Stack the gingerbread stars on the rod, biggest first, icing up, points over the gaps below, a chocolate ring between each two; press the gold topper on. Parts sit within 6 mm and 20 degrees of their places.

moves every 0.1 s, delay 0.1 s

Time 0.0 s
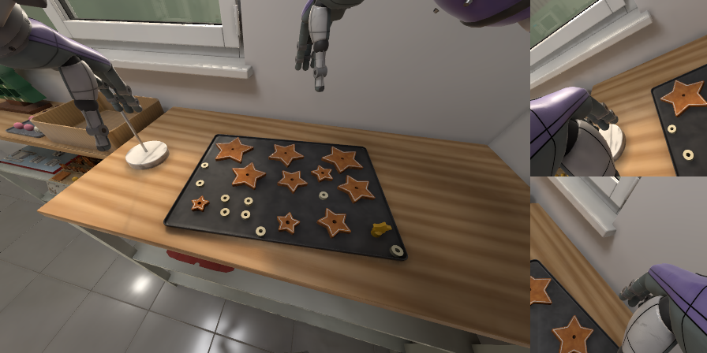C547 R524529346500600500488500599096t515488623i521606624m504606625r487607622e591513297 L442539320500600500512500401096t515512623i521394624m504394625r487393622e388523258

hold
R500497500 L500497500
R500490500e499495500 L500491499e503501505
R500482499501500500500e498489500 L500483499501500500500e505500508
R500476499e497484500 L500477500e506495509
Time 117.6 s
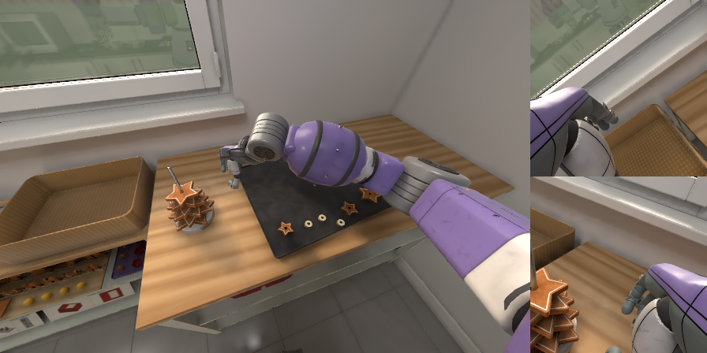C547 R479595338471595486456499590026t516519608i516576610m506544574r490540566e576563302 L380542313500600500529500404096t515512623i521394624m504394625r487393622e377529224

R552518497498511502500t500502498i500498498m500500501r500500501
R553518497499512502500t501505500i501495500
R553518497499512502500t501503500i501495500e542496468
R552518498499511502500e539491468
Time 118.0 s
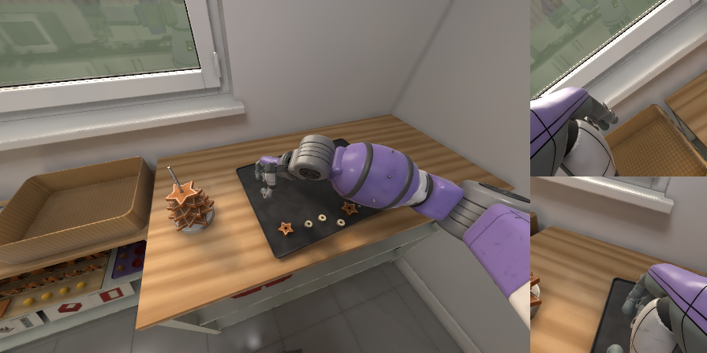C547 R502603337465593490473500596023t516520606i516574608m506543574r490540566e596566289 L380542313500600500529500404096t515512623i521394624m504394625r487393622e377529224

R552518498499511502500t500500499i500498499m500500499r500500499e536489466
R547516498500510502500t500498500i500499500m500500499e530489469
R538513498500509502500i500499500
R523508498t500502499i501496499m500500499r500500499
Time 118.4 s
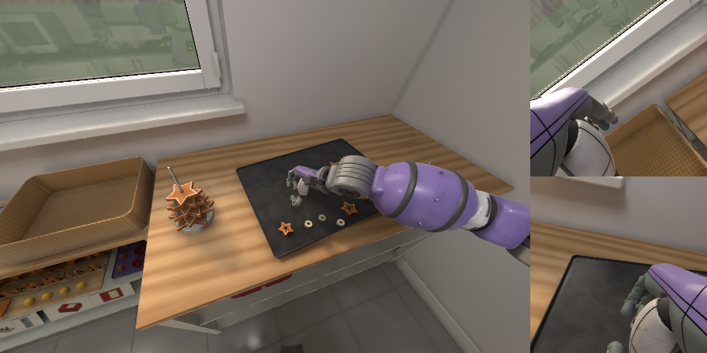C547 R524610336461592496489500599020t517522606i517570607m506544574r490540566e611562276 L380542313500600500529500404096t515512623i521394624m504394625r487393622e377529224

Rt500501500i500499500m500500501r500500501
Rt500502500i500501500m500500501r500500501
Ri499503501
B500500499
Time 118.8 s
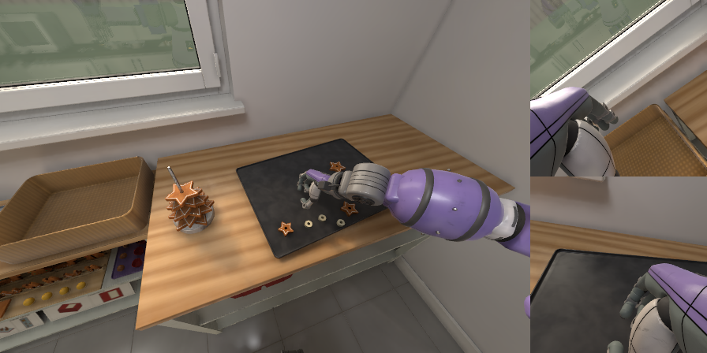C547 R530612336459591497493500600018t517523606i517569607m506544574r490540566e615560272 L380542313500600500529500404096t515512623i521394624m504394625r487393622e377529224

B497501489
B491502473
B485504456
B482505445
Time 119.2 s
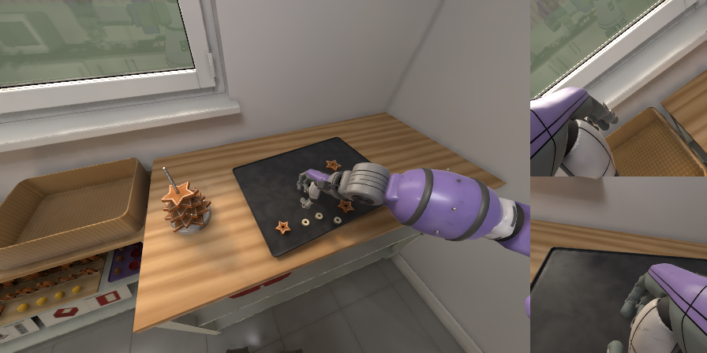C547 R530612336460591497493500600018t517523606i517571608m506544574r490540566e615560271 L380542313500600500529500404096t515512623i521394624m504394625r487393622e377529224

B483505445
B485504452
B489503465
B495501485
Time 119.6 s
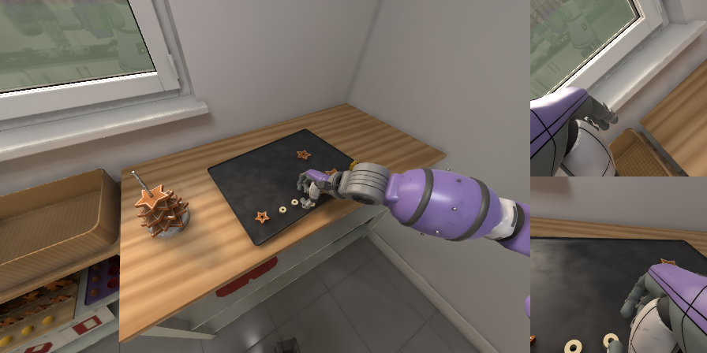C547 R530612336460591497493500600018t517523606i517571608m506544574r490540566e614560272 L380542313500600500529500404096t515512623i521394624m504394625r487393622e377529224

R500501501
hold
hold
hold
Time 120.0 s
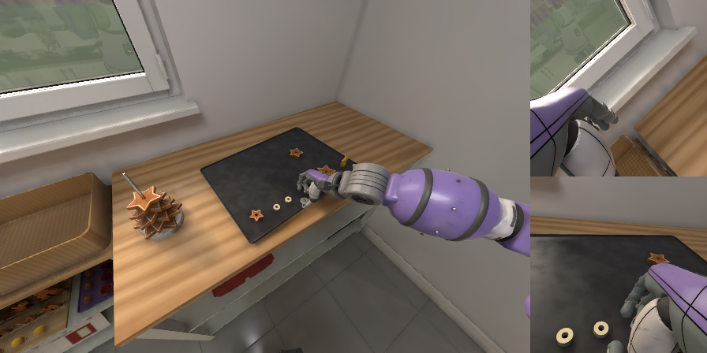C547 R530612336460591497493500600018t517523606i517571608m506544574r490540566e614560272 L380542313500600500529500404096t515512623i521394624m504394625r487393622e377529224

hold
R494509505
R487519511
R485522512
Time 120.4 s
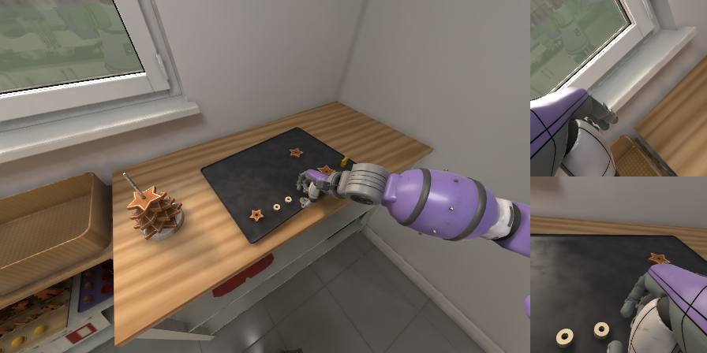C547 R529614337460591497493500600018t517523606i517571608m506544574r490540566e613561273 L380542313500600500529500404096t515512623i521394624m504394625r487393622e377529224

R486521511
R491518507
R495516504
R497514501
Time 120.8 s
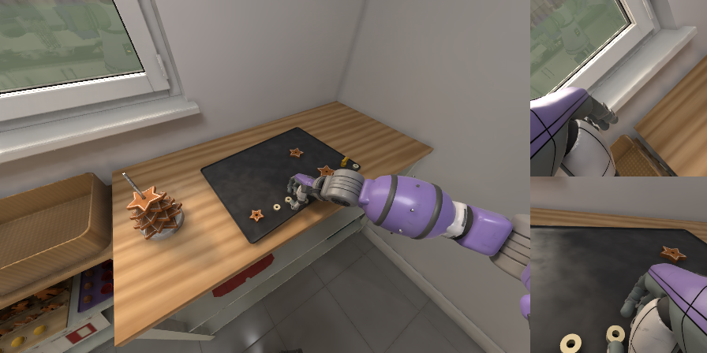C547 R523623341460591497493500600018t517523606i517571608m506544574r490540566e607568276 L380542313500600500529500404096t515512623i521394624m504394625r487393622e377529224

R498512500t500503500i500497500
R499508500t501505500i501495500
Ri501495500
R501502500i500495500
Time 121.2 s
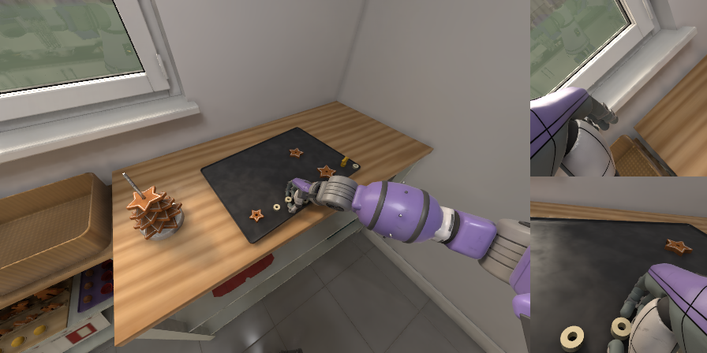C547 R522628342459591497493500600015t517525606i517568608m506544574r490540566e605571276 L380542313500600500529500404096t515512623i521394624m504394625r487393622e377529224

Ri501495500
Rt499502500i500495500
Rt499502500i500495500
R500500500t499501500i499500500
